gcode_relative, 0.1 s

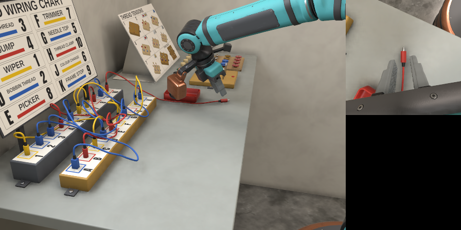R 541 -269 47, -37 -34 -87, -68 73 0, 25. Base. Camera 359 843 455, 28 -87 -41, -95 -31 0

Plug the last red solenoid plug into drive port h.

G91 G1 X-1.8 Y-1.8 Z-7.0
